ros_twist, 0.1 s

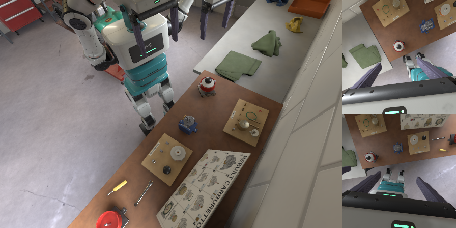R 372 -42 504, 0 0 -100, 0 -100 0, 128. L 349 270 421, 0 0 -100, 0 -100 0, 128. Base. Camera 829 -286 864, -45 24 -86, 58 81 -7

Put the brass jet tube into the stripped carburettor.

right_twist: {linear: {x: 0.000, y: 0.000, z: 0.000}, angular: {x: 0.00, y: 0.00, z: 0.00}}
right_gripper: {position: 0.128}
left_twist: {linear: {x: 0.000, y: 0.000, z: 0.000}, angular: {x: 0.00, y: 0.00, z: 0.00}}
left_gripper: {position: 0.128}
cmd_vel: {linear: {x: 0.214, y: 0.000}, angular: {z: -0.01}}
